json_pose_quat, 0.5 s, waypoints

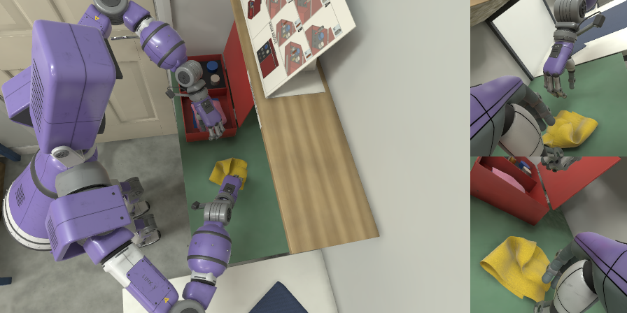R 455 -192 83, 20 1 -98, 68 72 14, 26, tips 15 26 125, 21 67 125, 4 68 125, -12 68 122. L 454 12 181, -3 -18 -98, -26 95 -16, 31, tips 15 -24 124, 21 -69 125, 4 -70 125, -13 -70 122. Base. Camera 259 -389 1113, 24 28 -93, 89 -43 11
{"right": {"position": [0.455, -0.192, 0.083], "rotation": [0.091, 0.375, 0.922, 0.040], "gripper": 0.026, "thumb": [0.015, 0.026, 0.125], "index": [0.021, 0.067, 0.125], "middle": [0.004, 0.068, 0.125], "ring": [-0.012, 0.068, 0.122]}, "left": {"position": [0.454, 0.012, 0.181], "rotation": [0.028, 0.131, -0.987, 0.086], "gripper": 0.031, "thumb": [0.015, -0.024, 0.124], "index": [0.021, -0.069, 0.125], "middle": [0.004, -0.070, 0.125], "ring": [-0.013, -0.070, 0.122]}, "base": [0.000, 0.000, 0.000]}

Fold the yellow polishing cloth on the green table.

{"right": {"position": [0.456, -0.191, 0.083], "rotation": [0.090, 0.372, 0.923, 0.040], "gripper": 0.027, "thumb": [0.015, 0.026, 0.124], "index": [0.021, 0.068, 0.125]}, "left": {"position": [0.462, 0.014, 0.183], "rotation": [-0.005, 0.121, -0.992, 0.044]}}
